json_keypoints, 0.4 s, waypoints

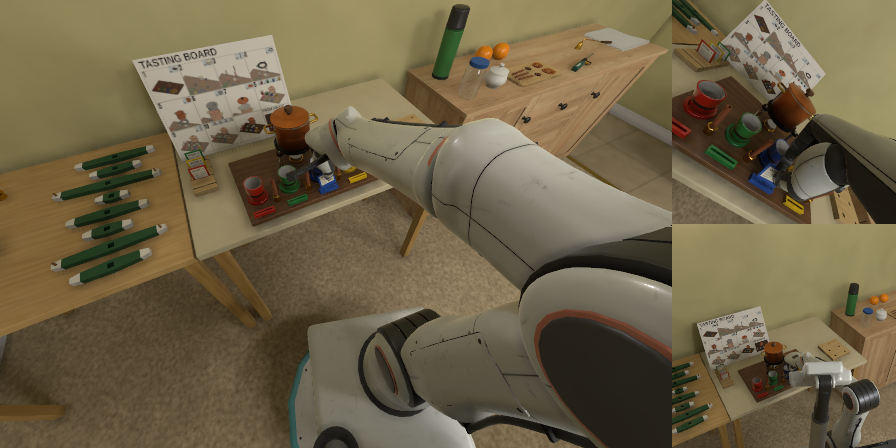R 549 78 96, 18 -14 -97, 96 23 15, 0, tips 22 58 176, 24 77 178, 9 64 89, -15 61 79, -31 59 72. Base. Camera 12 144 614, 57 -10 -82, -17 -99 0
{"arm": {"points": [527.3, 93.9, 213.2, 539.4, 75.4, 94.9, 558.7, 80.0, 97.8], "thumb": [21.9, 58.0, 176.4], "index": [23.7, 76.5, 177.9], "middle": [9.2, 64.0, 89.2], "ring": [-14.7, 60.6, 79.3], "little": [-31.0, 59.1, 72.3]}, "base": [0.0, 0.0, 0.000]}

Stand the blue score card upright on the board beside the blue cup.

{"arm": {"points": [527.3, 92.6, 211.9, 539.1, 73.8, 93.6, 558.4, 78.1, 96.5], "thumb": [24.5, 73.2, 171.3], "index": [26.1, 61.0, 172.1], "middle": [9.2, 64.0, 89.1], "ring": [-14.2, 60.5, 79.3], "little": [-30.3, 59.0, 72.4]}, "base": [-0.2, 0.1, 0.000]}
